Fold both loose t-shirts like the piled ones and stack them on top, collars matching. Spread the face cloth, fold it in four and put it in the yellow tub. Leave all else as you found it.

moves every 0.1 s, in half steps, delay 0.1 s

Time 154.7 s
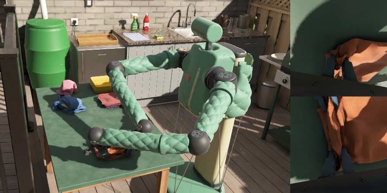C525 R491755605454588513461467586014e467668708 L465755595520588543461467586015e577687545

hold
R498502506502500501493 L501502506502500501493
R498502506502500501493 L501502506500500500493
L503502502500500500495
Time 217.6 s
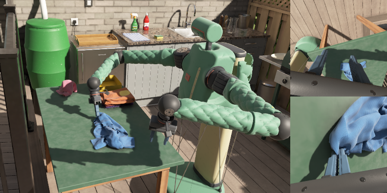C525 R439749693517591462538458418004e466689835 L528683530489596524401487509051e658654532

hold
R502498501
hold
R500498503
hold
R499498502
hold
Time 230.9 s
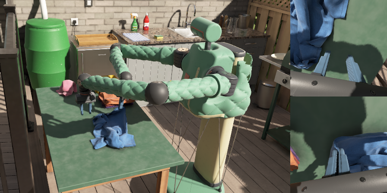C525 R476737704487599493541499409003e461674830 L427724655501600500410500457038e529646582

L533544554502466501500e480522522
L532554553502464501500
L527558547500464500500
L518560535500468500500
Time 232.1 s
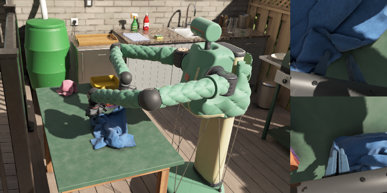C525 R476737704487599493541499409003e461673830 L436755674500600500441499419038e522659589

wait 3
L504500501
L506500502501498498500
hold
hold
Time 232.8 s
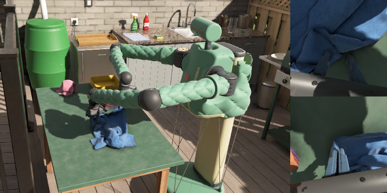C525 R476737704487599493541499409003e461673830 L437756674500600500442500419038e522659589

hold
L503498502500500500494
L505498504500500500487
hold
L506496502500500500494
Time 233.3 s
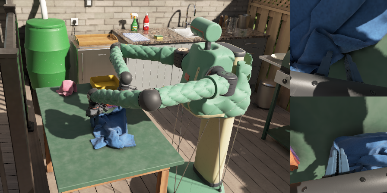C525 R476737704487599493541499409003e461673830 L437756675501600500442500419025e522659590

L506496502
L508496503500500500493
L505498504
L505498504500500503496
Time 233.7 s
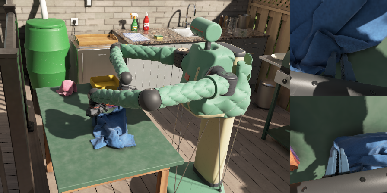C525 R476737704487599493541499409003e461673830 L438756675501600500442500419012e522659590

L505498504
L506496502500500500495
L506496502
L506496502
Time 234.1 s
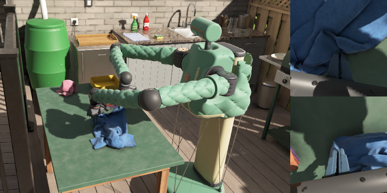C525 R476737704487599493541499409003e461673830 L438756676500600500442500419003e522659590

hold
hold
L503498500
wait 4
L500480500500510500500
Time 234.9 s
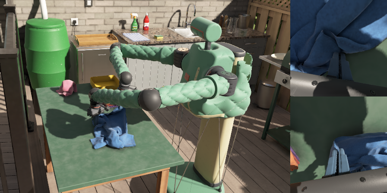C525 R476737704487599493541499409003e461673830 L439756676500600500442500419003e522659590

L499464502500520500500e495486509
L496450502500530503500e497480508
L494446501500536503500
L491452498500540500500
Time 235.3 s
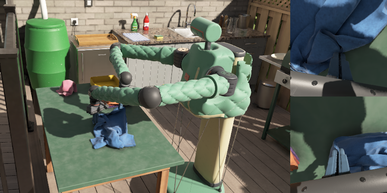C525 R476737704487599493541499409003e461673830 L438750677500600500432500427003e522655590

L490464500500540500500
L489474501500538500500
L486474502500540500500
L486476502500540500500
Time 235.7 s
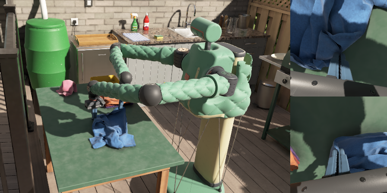C525 R476737704487599493541499409003e461673830 L435743677499600500414500448003e522653590

L485478503500540500500
L483480502500540500500
L482482501500540500500
L484486500499538502500
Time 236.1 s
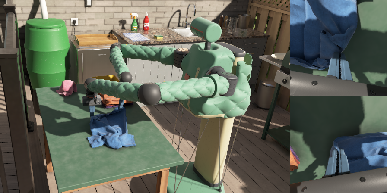C525 R476737704487599493541499409003e461673830 L432739677500600500403500475003e521652592

L484488500499540502500
L484488500500540500500
L487490500500540500500
L487494500500540500500
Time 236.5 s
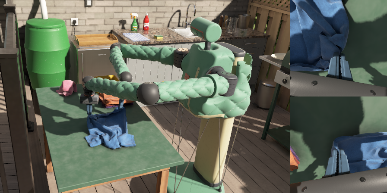C525 R476737704487599493541499409003e461673830 L428737678500600500400500502002e520653594

L487494500500540500500
L487494500500538500500e489510520
L488492498500538503500
L487492497500540503500
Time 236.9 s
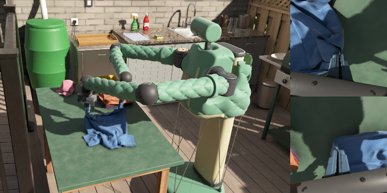C525 R476737704487599493541499409003e461673830 L425736678500600500405500530002e518654596

L488494498500540500500
L488496498500540500500
L488496498500540500500
L488494498500540500500
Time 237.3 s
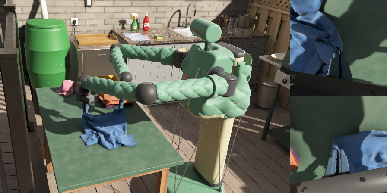C525 R476737704487599493541499409003e461673830 L422735678500600500417500556002e518655598

L490494500499538502500
L490496500499540502500
L490496497500538500500
L490496497500536500500
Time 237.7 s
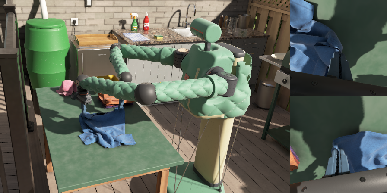C525 R476737704487599493541499409003e461673830 L419735677500600500436500577002e517656599

L492496497500532500500
L494496498500526500500
L497496498500520500500
hold
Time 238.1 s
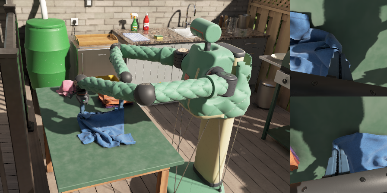C525 R476737704487599493541499409003e461673830 L417735677500600500455500589002e516657600

hold
hold
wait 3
R504494498 L503494500
R505474497 L501474496499502504500
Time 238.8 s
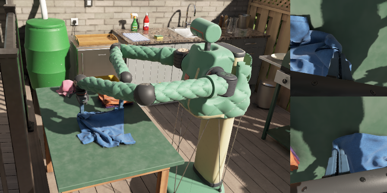C525 R476737704487599493541499409003e461673830 L416735677500600500459500591002e516657600

R506448492 L500450490498502509500
R508420486500500503500 L501422483496500512500
R512404482 L503408477496500512500
R513398480500500503500 L503402477494500513500
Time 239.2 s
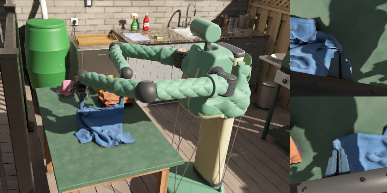C525 R476725702486599493541500409003e460669829 L416724675494600498459500591002e518652598

R515402478e490452471 L504406475494500513500
R513404477500500503500 L505406474494500513500
R514402476499500504500 L507406472496500512500
R517404472499500504500 L509404469495500509500
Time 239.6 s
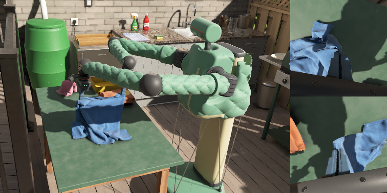C525 R479705698484599493541500409003e458659823 L417705670485599494459499591002e522640593

R516404470498500506500 L510406467497500508500
R517404465497500508500e493450461 L511404463497500508500e520460488
R519406464497500508500e494448457 L514404460497500508500e523458487
R521406461498500506500e493450454 L515404458497500508500
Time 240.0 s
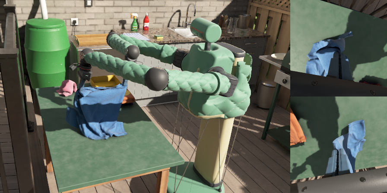C525 R482686691480598491541500409003e457648816 L418686663479597491459500591002e528630589

R522406459498500506500e494452449 L516406457498500506500
R522408459498500506500e496454451 L516408457498502506500
R522408459497500508500e498452450 L515406456497500508500
R522408459497500508500e500454449 L515406456497500508500
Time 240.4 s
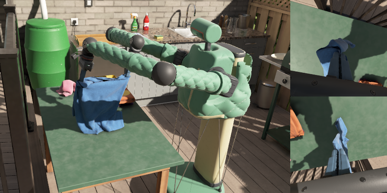C525 R486667683476596489541500409003e456636805 L421667654475596490459499591002e536621584

R524408457497500508500e503452448 L516406457497500508500
R524408457498500506500e505450448 L518408455497500508500
R522410459497500508500e507452449 L518408458497500508500
R522406456497498508500e510450449 L519408456497500508500
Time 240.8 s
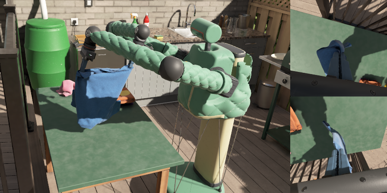C525 R490649675471595487541500409003e457624795 L424649645470595487459500591002e543612580

R522408456497500508500 L519406456497500508500
R524410457497500508500e524434457 L520410455497500508500
R525410456497500508500e545396475 L520408455497500508500
R524416460497500508500e552394485 L522418459497500508500
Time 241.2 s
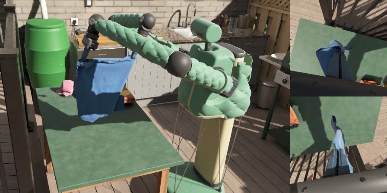C525 R494631666466593485541500409003e461610785 L427631636465593485459499591002e550605577

R522422466497500508500e540426478 L520422465497500508500
R517440472498500506500e520464472 L515440471498500506500
R509458479498500503500 L509458479498500503500
R503480490 L502480491
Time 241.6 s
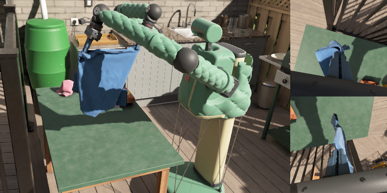C525 R498617659462591484541501409003e471592782 L431617629461591483459499591002e557600575

hold
R502496504 L502496504
hold
hold
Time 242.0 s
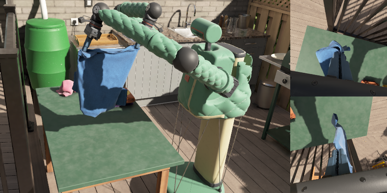C525 R498615658462591483541500409003e472591780 L431616628462591483459500591002e557599575

hold
hold
hold
hold
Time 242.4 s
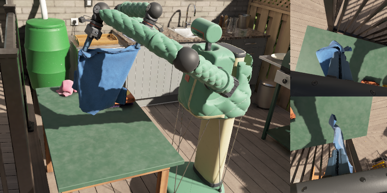C525 R498615658462591483541500409003e472591780 L431615628461591483459500591002e558599575

hold
hold
hold
R503496505 L502496504
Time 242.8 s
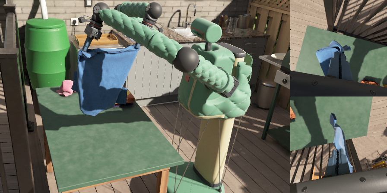C525 R498615658462591483541500409003e472591780 L431615628461591483459500591002e557599575

L502496507
R503496505
hold
hold
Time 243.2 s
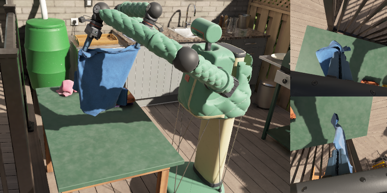C525 R498615659462591483541500409003e472591781 L431615629461591483459500591002e557599576

hold
hold
hold
hold
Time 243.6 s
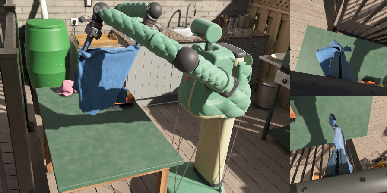C525 R498615659462591483541500409003e472591781 L431615629461591483459500591002e557599576

hold
hold
hold
hold
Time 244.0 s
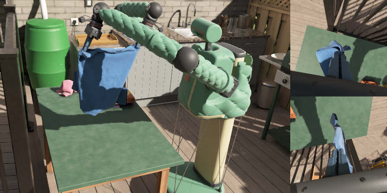C525 R498615659462591483541500409003e472591781 L431615629461591483459500591002e557599576

hold
hold
hold
hold
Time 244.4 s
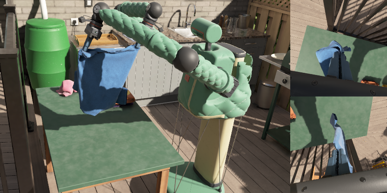C525 R498615659462591483541500409003e472591781 L431615629461591483459500591002e557599576

R510496485 L510494485
R519494464 L517492465
R527494443 L526492441
R533494432 L531492428
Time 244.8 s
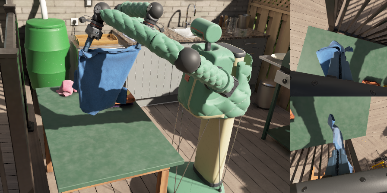C525 R500615654462591483541500409003e472590777 L433615624461591483459500591002e559599573

R536494426500498503500e512488423 L532492424
R536494429e514488424 L533494426e532516466
R533494432e513492426 L532496431e532516469
R532496434 L532494434
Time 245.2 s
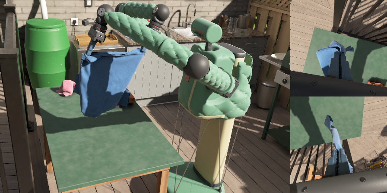C525 R507614639461591483541501409003e476586762 L440614608461591483459500591002e568602566

R531498435 L530498437
R531500435 L529500434
R532504434 L529504431
R532508434 L529508434
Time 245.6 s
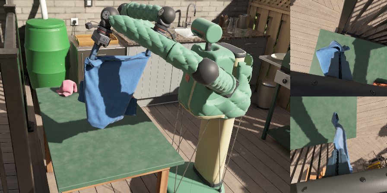C525 R513614624461591483541501409003e480584747 L446615594461591483459500591002e576605558

R532514434e520508426 L532512434
R532518436e520508429 L531516435e534526470
R532520441 L529518441
R527518447 L525518449
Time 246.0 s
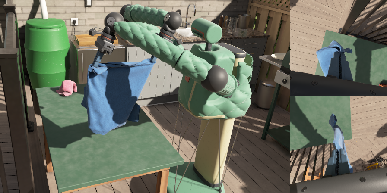C525 R520618610461591483541501409003e486583733 L452618579461591483459500591002e585609552

R518514461 L520516462
R514510473 L514510473
R509504489 L507502488
hold
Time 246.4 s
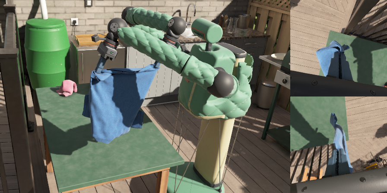C525 R523622601461590483541501409003e489584724 L456622571461591483459500591002e591613548

hold
hold
hold
hold
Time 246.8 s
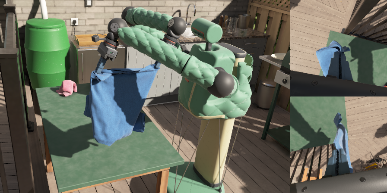C525 R523622602461590483542501409003e489584724 L456621571461591483459500591002e591613547

hold
hold
L501496506
hold
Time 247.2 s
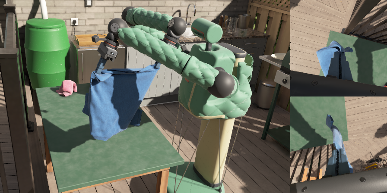C525 R524622601461590483542501409003e489584723 L456622571461591483459500591002e592613547

hold
hold
R502496504
R501496506 L501496506
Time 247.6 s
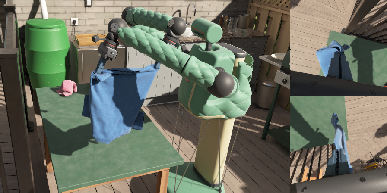C525 R524622601461590483542501409003e489584723 L456622571461591483459500591002e591613547

hold
hold
hold
hold
